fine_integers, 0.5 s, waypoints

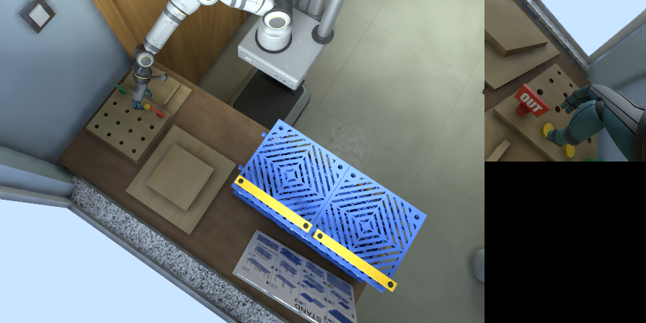R 559 -286 92, -1 1 -100, 100 0 -1, 42, tips 12 12 105, 17 67 105, 4 67 105. Base. Camera 760 329 1264, -18 -13 -98, -56 83 -1
55927,-28634,9216,-22123,-22153,4,4184,1243,1214,10476,1729,6654,10528,358,6662,10504,0,0,0

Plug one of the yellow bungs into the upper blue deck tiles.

55833,-29972,4844,-22180,-22173,11,4182,1232,1242,10475,1725,6645,10529,357,6651,10503,0,-4,-1
